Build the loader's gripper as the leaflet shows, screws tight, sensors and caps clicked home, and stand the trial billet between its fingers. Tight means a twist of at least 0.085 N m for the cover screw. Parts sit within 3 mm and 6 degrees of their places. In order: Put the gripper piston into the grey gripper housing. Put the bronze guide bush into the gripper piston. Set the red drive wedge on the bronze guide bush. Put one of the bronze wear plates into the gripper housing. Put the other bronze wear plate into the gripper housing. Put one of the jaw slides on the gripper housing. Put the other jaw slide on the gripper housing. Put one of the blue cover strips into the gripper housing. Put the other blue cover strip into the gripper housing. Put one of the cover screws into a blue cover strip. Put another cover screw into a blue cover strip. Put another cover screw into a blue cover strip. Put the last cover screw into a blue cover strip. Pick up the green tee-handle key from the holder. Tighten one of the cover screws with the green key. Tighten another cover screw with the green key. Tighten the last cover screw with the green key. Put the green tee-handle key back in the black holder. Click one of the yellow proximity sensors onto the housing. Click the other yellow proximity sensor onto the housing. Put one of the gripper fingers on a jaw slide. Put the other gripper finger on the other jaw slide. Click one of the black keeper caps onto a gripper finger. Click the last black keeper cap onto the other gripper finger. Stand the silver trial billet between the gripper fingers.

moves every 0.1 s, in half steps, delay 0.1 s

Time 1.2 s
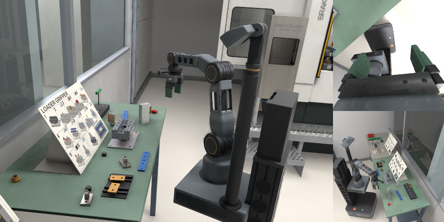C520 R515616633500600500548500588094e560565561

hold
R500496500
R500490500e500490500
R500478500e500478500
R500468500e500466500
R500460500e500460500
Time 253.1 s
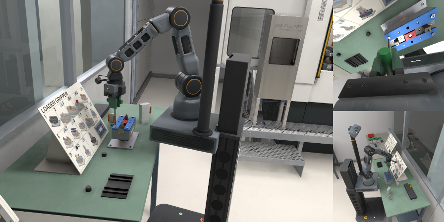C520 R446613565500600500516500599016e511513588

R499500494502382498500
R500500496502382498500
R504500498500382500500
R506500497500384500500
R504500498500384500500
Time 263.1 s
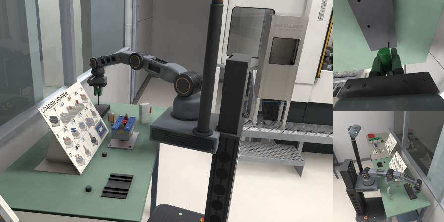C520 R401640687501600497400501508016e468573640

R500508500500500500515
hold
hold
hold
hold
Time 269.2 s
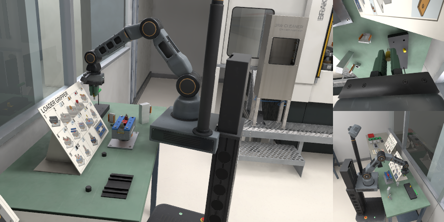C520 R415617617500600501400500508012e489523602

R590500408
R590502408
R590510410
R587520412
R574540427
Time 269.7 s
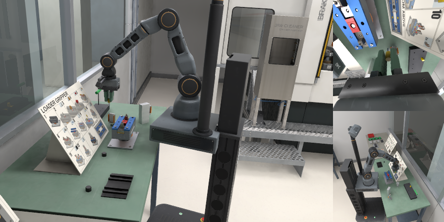C520 R439618593500600501400500508012e506514594

R555556445
R531554469
R513540487498498500500
R504522496
R500510500
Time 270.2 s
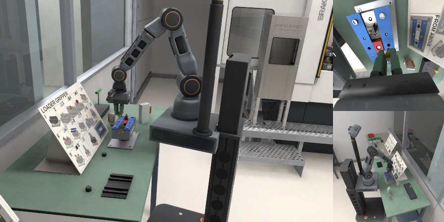C520 R449630582500600500400500507012e503515591

hold
R500500500
hold
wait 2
R498502498
R498506498
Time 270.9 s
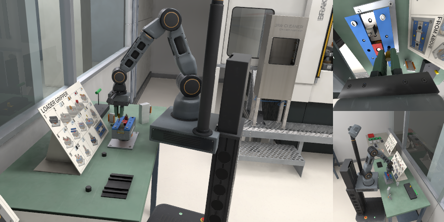C520 R449630582500600500400500507012e502515591

R498510498
R498510500
R500510500
R500510500
R500510500
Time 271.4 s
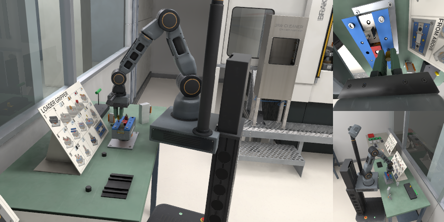C520 R448633582500600500400500507012e500516590

R500510500
R500510500
R500512500
R500512500
R500510500
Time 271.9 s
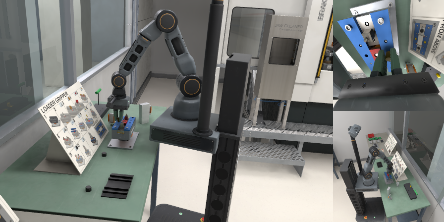C520 R448636582500600500400500507012e498517590

R500514500
R500518500
R500518500
R498500500
R500500500
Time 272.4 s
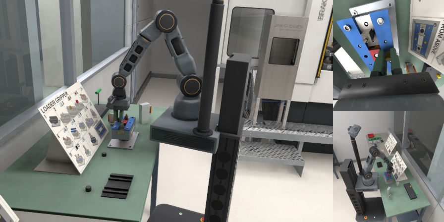C520 R448636582500600500400500507012e498517590

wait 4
R500498500
hold
R500496500
hold
hold
R500500500
hold
hold
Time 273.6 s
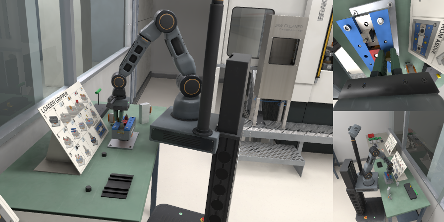C520 R448636582500600500400500507012e498517590

hold
R500500500500500500510
hold
hold
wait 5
R500480500
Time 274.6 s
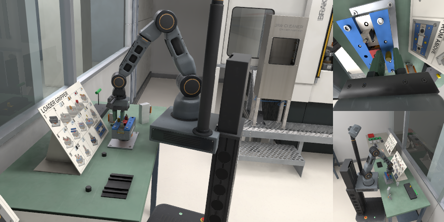C520 R448636582500600500400500507022e498517590

R498460504500500500509
R480450526500496500500
R460454550500490500500
R440474575500484500500
R430494590500480500500
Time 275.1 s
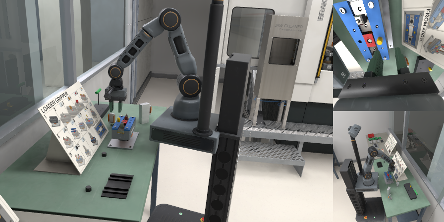C520 R441625592500600500400500500031e501516594

R422508597502478500500
R422514597502478500500
R424518597502478500500
R424518597500478500500
R422520597500478502500
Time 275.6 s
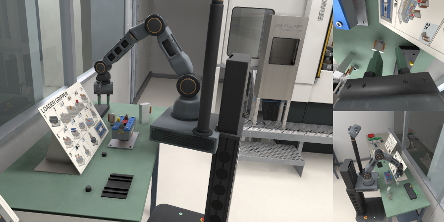C520 R420629619501600499402501480031e485526605

R422522597502480502500
R424526597502480500500
R428532593500478500500
R437544582500480502500
R449552563502484502500
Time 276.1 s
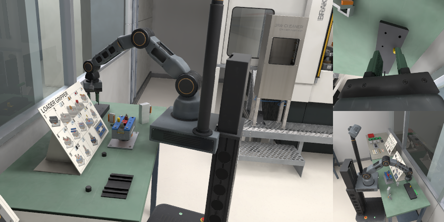C520 R401637644501600499408501461031e470544618

R469546537502490502500
R487536513
R496522502
R498510500
R498504500
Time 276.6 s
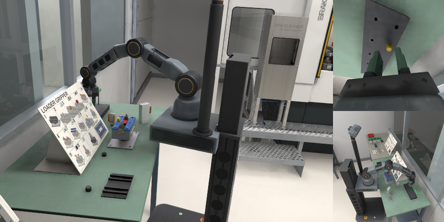C520 R397645649501600500410501457031e466553621

hold
hold
R500512500500500500497
R500524500
R500530502
R498530502500498502500
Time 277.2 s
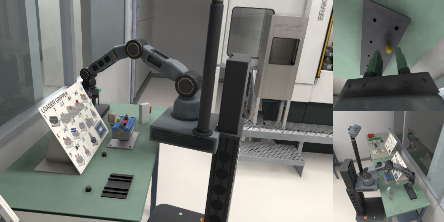C520 R397648649500600500410501457031e465556621

R500526500
R500518500500500500500
R500510500
hold
hold
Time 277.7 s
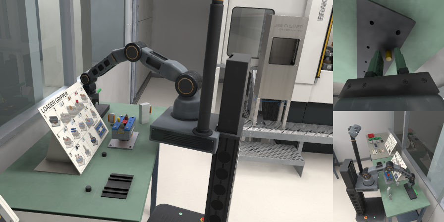C520 R397654649500600500410500457028e463558622

R500498500500500500471
hold
R500500500
hold
hold
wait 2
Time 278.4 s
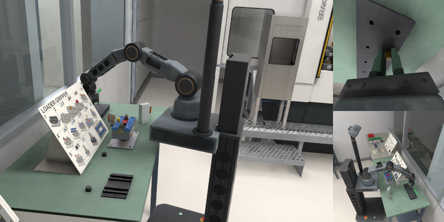C520 R397653649500600500410500457013e463558622

hold
hold
hold
R500486500
R502470500
R504456496
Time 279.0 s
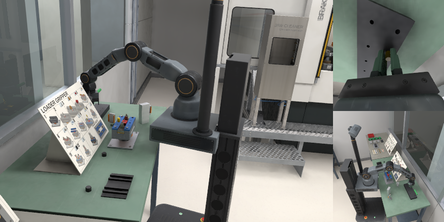C520 R397650649500600500410500457013e464556622

R509450491
R530446471
R552446447
R570454430
R579466421
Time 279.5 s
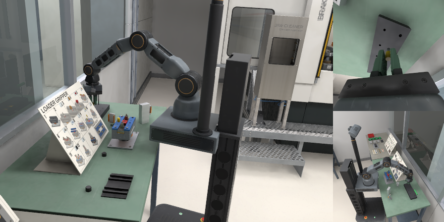C520 R407637639500600501410500457012e473539615

R581476417
R583478416
R583476416
R583476416
R583478416
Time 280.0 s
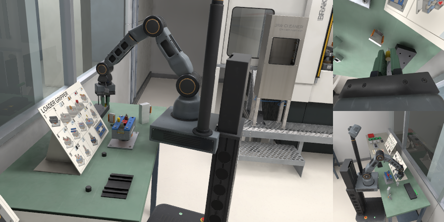C520 R429630616500600501410500457012e490522603

R583478416
R583478416
R583478416
R583478416
R579482419
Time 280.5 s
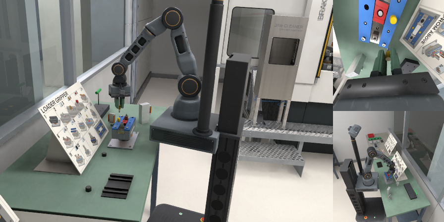C520 R451624593500600501410500457012e510513595

R568506430
R552530447
R527536469
R511530489
R502518498
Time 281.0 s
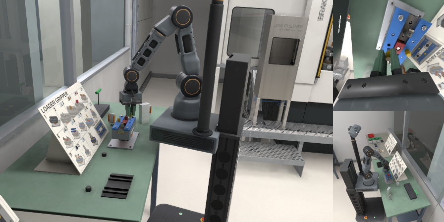C520 R463629581500600500410500456012e513512592

R500508500
hold
hold
hold
R498502498
R496506498
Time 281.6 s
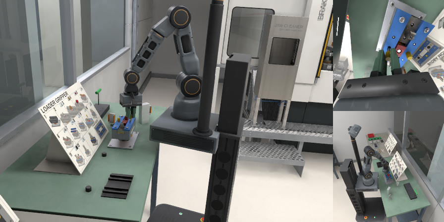C520 R462630581500600500410500457012e512512591

R496508498
R498508500
R500510500
R500512500
R500512500
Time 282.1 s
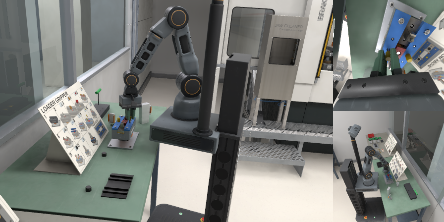C520 R462633581500600500410500457012e509513591

R500510500
R500510500
R500512500
R500512500
R500510498
